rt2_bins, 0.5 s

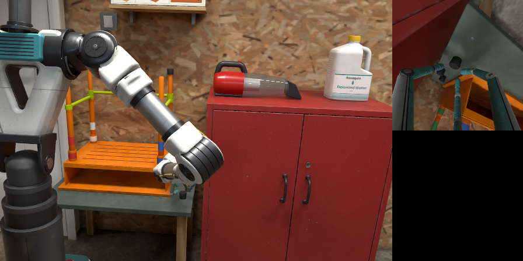R 502 -376 502, 68 5 -73, -8 100 0, 39, tips 0 -47 199, 13 8 200, -13 8 200. Base. Camera -821 -520 1154, 96 6 -28, 7 -100 3

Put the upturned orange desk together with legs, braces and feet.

0 132 128 113 128 128 128 197 128 128 128 128 128 128 128 128 128 128 128 128
